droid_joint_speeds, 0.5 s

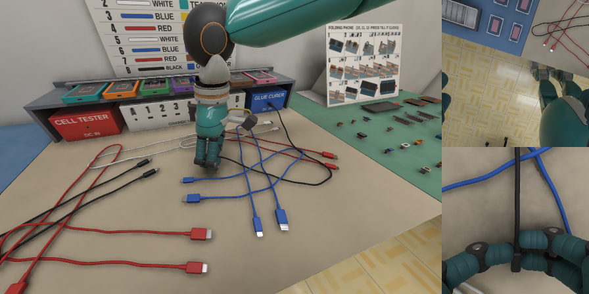R joints 72 54 -81 107 75 -73 -60, 403 -167 7, 0 0 -100, -65 76 0, 2, tips 0 -10 127, 12 9 129, -12 10 129. L joints -3 145 30 86 -36 101 -69, 346 331 490, 0 0 -100, 0 -100 0, 126, tips 0 75 145, 12 -74 147, -12 -74 147. Torso joints 486. Base. Head -32 39. Camera 181 -46 253, 66 -41 -63, -53 -85 0

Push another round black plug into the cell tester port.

[0.09, 0.07, 0.07, 0.09, 0.12, -0.10, 0.01, 1.00, 0.000, 0.003, -0.001, 0.000, -0.002, -0.001, 0.000, -0.002, -0.001, 0.00, 0.00, 0.00, 0.00, 0.00, 0.00, 0.00, 0.00, 0.000, 0.000, 0.000, 0.000, 0.000, 0.000, 0.000, 0.000, 0.000, 0.000, 0.000, 0.000, 0.000, 0.00, 0.00]
